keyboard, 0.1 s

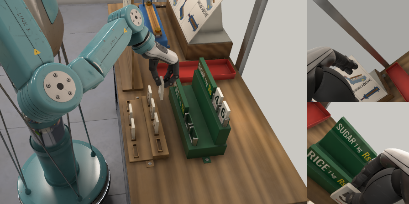R 53 552 634, 1 100 -10, 99 1 12, 3, tips 15 36 124, 21 54 126, 4 55 125. L 37 240 903, 0 100 0, -97 0 -25, 96, tips 15 12 123, 21 -106 124, 4 -106 125. Base. Camera 737, 3 71 70, 100 -5 0

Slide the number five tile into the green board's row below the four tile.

R> d19 f4 s11 k1 x3
